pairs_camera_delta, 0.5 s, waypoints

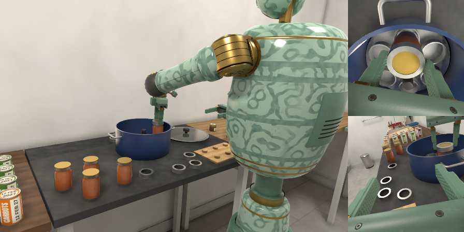R 198 -13 1256, -86 18 -48, -51 -24 83, 90. L -79 21 1263, -9 97 24, 35 26 -90, 58. Base. Camera 479, 6 -97 -25

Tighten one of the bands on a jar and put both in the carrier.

R: position x=+1 y=+1 z=+0 | L: position x=-2 y=+33 z=+8 rotation rx=-0.4 ry=-0.2 rz=+0.9 grip=-10 | base forward=+0 left=+0 turn_left=+0.0
